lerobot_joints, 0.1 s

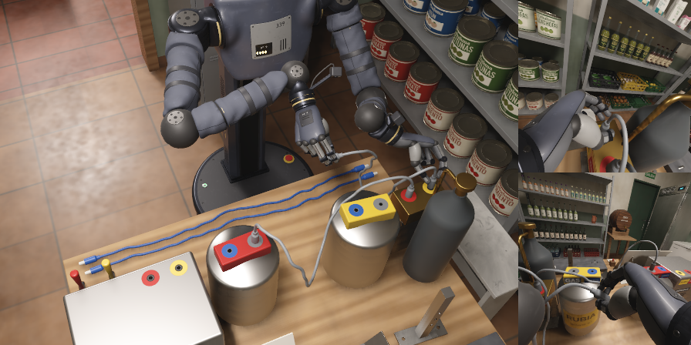R joints 85 25 -79 122 29 -102 122, 541 -14 1096, 47 34 -81, 83 -50 27, 12, tips 15 33 124, 24 59 125, 7 59 125, -10 43 56, -22 41 51. L joints 42 8 -29 100 -34 -104 118, 659 221 1046, 82 5 -57, 4 -100 -2, 23, tips 15 -27 124, 24 -65 125, 6 -66 125, -10 -41 65, -22 -40 59. Torso joints 687. Base. Camera 1265 -515 2165, -56 23 -80, 38 93 1
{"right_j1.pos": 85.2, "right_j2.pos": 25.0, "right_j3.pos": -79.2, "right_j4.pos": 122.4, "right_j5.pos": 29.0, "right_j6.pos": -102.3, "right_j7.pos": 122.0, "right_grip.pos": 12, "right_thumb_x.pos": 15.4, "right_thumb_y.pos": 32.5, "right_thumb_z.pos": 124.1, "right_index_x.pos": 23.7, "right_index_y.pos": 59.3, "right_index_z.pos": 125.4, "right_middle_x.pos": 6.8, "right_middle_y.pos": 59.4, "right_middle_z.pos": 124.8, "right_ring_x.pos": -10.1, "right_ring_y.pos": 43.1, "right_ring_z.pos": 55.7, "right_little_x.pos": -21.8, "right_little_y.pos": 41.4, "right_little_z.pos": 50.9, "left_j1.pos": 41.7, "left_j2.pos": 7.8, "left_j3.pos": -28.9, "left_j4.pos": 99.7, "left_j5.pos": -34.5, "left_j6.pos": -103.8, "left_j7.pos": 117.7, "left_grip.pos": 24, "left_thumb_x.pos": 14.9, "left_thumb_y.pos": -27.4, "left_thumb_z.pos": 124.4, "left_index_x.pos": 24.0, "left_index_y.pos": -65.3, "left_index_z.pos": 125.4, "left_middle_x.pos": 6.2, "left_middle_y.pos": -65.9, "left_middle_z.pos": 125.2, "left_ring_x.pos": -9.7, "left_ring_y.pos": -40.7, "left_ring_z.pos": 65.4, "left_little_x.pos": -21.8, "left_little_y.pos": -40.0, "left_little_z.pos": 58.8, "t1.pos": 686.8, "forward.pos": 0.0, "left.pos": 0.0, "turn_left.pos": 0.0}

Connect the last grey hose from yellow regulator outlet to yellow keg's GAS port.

{"right_j1.pos": 85.2, "right_j2.pos": 25.0, "right_j3.pos": -79.1, "right_j4.pos": 122.4, "right_j5.pos": 29.0, "right_j6.pos": -102.3, "right_j7.pos": 122.0, "right_grip.pos": 0, "right_thumb_x.pos": 20.1, "right_thumb_y.pos": 61.5, "right_thumb_z.pos": 112.1, "right_index_x.pos": 21.2, "right_index_y.pos": 44.6, "right_index_z.pos": 119.8, "right_middle_x.pos": 5.6, "right_middle_y.pos": 45.9, "right_middle_z.pos": 118.3, "right_ring_x.pos": -10.2, "right_ring_y.pos": 43.4, "right_ring_z.pos": 55.6, "right_little_x.pos": -21.4, "right_little_y.pos": 41.4, "right_little_z.pos": 50.9, "left_j1.pos": 45.9, "left_j2.pos": 6.1, "left_j3.pos": -26.6, "left_j4.pos": 96.7, "left_j5.pos": -30.5, "left_j6.pos": -109.1, "left_j7.pos": 110.3, "left_grip.pos": 25, "left_thumb_x.pos": 14.9, "left_thumb_y.pos": -27.2, "left_thumb_z.pos": 125.1, "left_index_x.pos": 24.0, "left_index_y.pos": -65.5, "left_index_z.pos": 125.5, "left_middle_x.pos": 5.7, "left_middle_y.pos": -65.5, "left_middle_z.pos": 125.2, "left_ring_x.pos": -9.7, "left_ring_y.pos": -40.7, "left_ring_z.pos": 66.4, "left_little_x.pos": -21.0, "left_little_y.pos": -39.0, "left_little_z.pos": 59.5, "t1.pos": 686.9, "forward.pos": -0.1, "left.pos": 0.0, "turn_left.pos": 0.0}
